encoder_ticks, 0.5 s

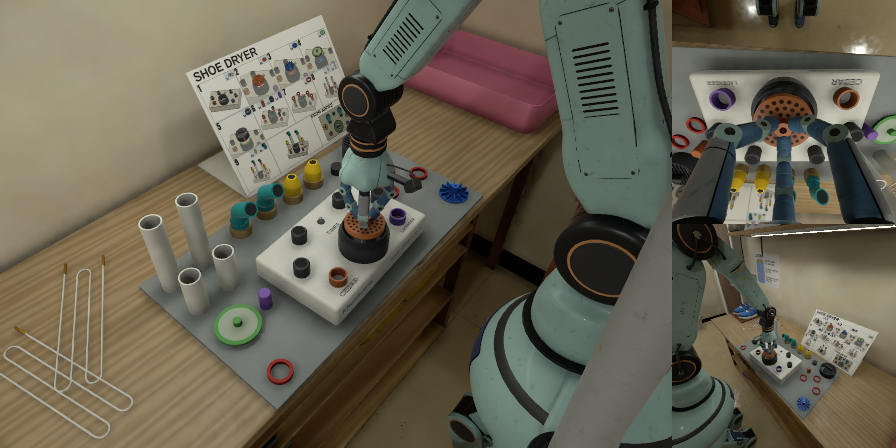R joints 2 15 128 0 32 -62, 363 -12 142, -1 0 -100, 49 87 -1, 13, tips 0 -15 146, 12 7 146, -12 7 146. Torso joints 306. Base. Camera 2 531 756, 44 -56 -70, -78 -62 1
2066,2223,3503,2045,2411,1341,13,0,-15,146,12,7,146,-12,7,146,306,0,0,2048

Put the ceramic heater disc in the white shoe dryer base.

2065,2277,3512,2044,2348,1344,0,0,-2,140,-2,-3,137,2,-3,138,306,0,0,2048
